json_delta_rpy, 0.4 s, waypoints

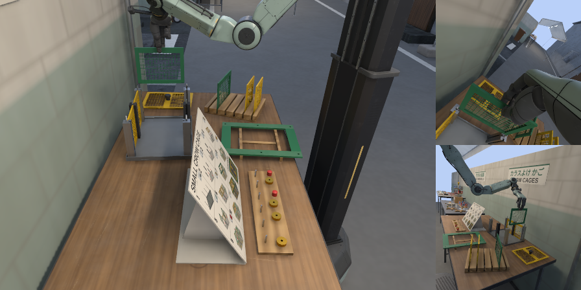R 593 -382 354, -1 -5 -100, -21 -98 5, 0, tips 19 44 148, 32 63 150, 8 64 150, -13 51 67. Base. Camera 722 952 737, -24 -80 -55, -96 27 3

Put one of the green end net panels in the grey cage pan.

{"arm": {"position": {"x": 0.0, "y": -0.3, "z": -135.7}, "rotation": {"roll": -0.7, "pitch": 0.9, "yaw": -0.9}, "thumb": {"thumb_x": 3.1, "thumb_y": 23.4, "thumb_z": -9.2}, "index": {"index_x": -4.0, "index_y": -13.0, "index_z": -6.0}, "middle": {"middle_x": -1.0, "middle_y": -12.0, "middle_z": -6.0}, "ring": {"ring_x": 0.1, "ring_y": -0.8, "ring_z": 0.5}}, "base": {"forward": -0.2, "left": 0.0, "turn_left": 0.0}}
